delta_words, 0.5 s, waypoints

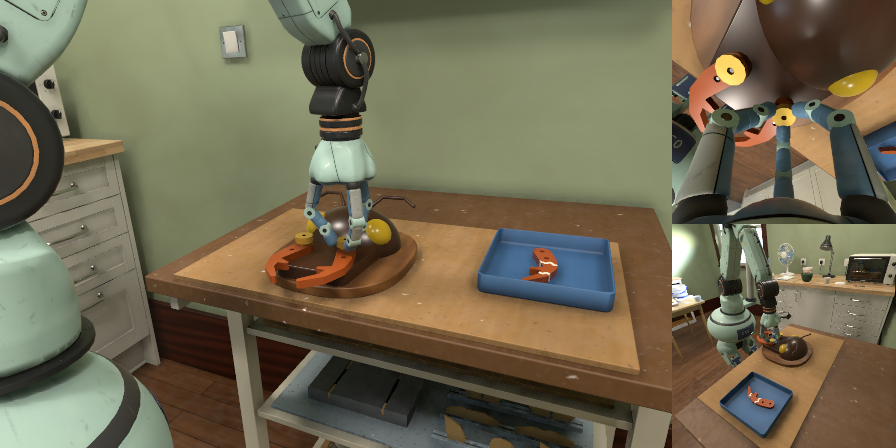R 2 251 652, 0 100 0, 98 0 -18, 21, tips 0 -19 146, 16 10 146, -16 9 146. Base. Camera 331, -2 33 94, 100 5 0

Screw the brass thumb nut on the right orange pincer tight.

R right 1 up 1 cw 65 close 15t500516493i481490489m520489488
